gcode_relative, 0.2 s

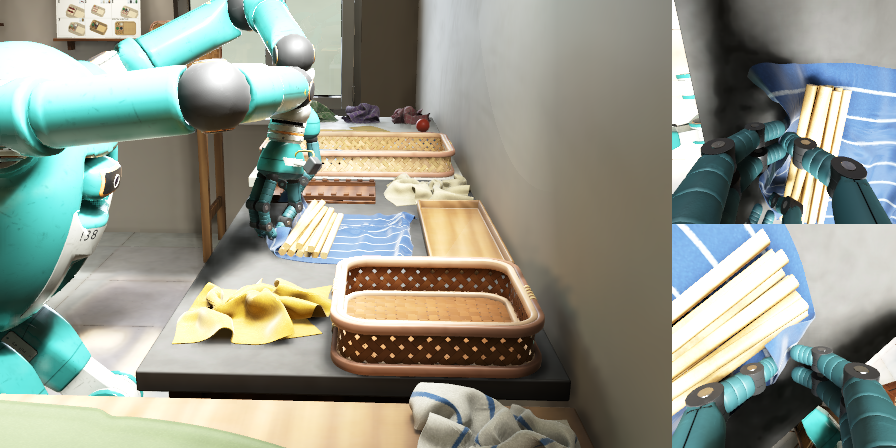R 453 -45 31, -13 -17 -98, -61 -77 21, 11, tips 0 -14 144, 12 14 146, -12 14 146. L 478 92 73, 0 0 -100, 100 -7 0, 0, tips 0 6 146, 12 -7 147, -12 -5 147. Base. Camera 609 -1269 391, -4 96 -27, 100 4 0

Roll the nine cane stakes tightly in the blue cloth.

T1 G91 G1 X2.0 Y1.0 Z-0.8 A1.3 B-1.3 C0.0 S7.8
T1 M100 (thumb) 0.0 -1.9 0.4
T1 M100 (index) 0.0 1.5 -0.4
T1 M100 (middle) 0.0 0.7 0.2
